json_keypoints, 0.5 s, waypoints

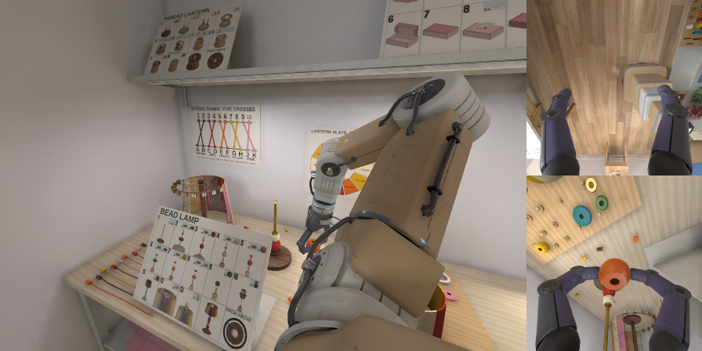R 104 -629 178, 11 -8 -99, 55 84 0, 35, tips 0 -25 129, 0 26 130. L 435 362 296, 0 0 -100, 0 -100 0, 126, tips 0 75 146, 0 -74 147. Base. Head -69 19. Camera 55 -88 593, 34 -88 -33, -93 -36 0
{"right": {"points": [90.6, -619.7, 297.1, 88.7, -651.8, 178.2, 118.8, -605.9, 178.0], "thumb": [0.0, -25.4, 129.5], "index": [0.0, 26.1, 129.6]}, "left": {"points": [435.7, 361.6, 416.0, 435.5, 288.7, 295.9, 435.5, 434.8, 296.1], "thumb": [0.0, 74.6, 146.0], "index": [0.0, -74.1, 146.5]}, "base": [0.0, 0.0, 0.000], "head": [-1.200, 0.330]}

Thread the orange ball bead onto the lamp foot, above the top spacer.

{"right": {"points": [153.3, -660.5, 386.0, 152.9, -686.3, 267.1, 178.7, -655.3, 267.2], "thumb": [0.0, -18.1, 126.3], "index": [0.0, 12.3, 124.4]}, "left": {"points": [435.5, 361.4, 416.2, 435.3, 288.4, 296.2, 435.3, 434.5, 296.2]}, "base": [0.2, 0.1, 0.000], "head": [-1.200, 0.333]}
